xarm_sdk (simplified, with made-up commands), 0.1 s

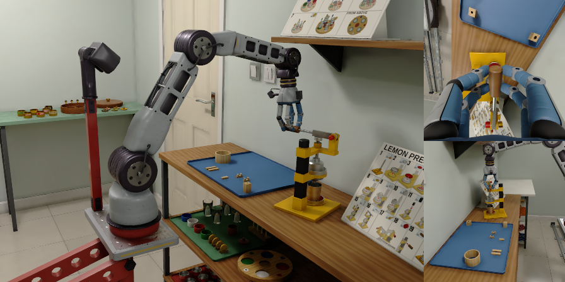R 909 -28 1098, 4 -12 -99, 95 32 0, 17, tips 19 -14 147, 18 19 146, -18 17 146, -18 -15 146. Base. Camera -99 -1177 1449, 49 83 -26, 87 -50 1
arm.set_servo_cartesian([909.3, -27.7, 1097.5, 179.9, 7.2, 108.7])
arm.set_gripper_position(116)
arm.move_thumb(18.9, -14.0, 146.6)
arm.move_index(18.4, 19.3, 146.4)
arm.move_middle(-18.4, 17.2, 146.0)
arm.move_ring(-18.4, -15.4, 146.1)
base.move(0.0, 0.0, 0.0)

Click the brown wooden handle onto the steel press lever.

arm.set_servo_cartesian([909.7, -30.6, 1097.7, 179.9, 7.3, 108.7])
arm.set_gripper_position(18)
arm.move_thumb(18.8, 1.7, 139.9)
arm.move_index(18.4, -3.4, 136.6)
arm.move_middle(-18.4, -3.5, 137.2)
arm.move_ring(-18.4, 4.3, 137.4)
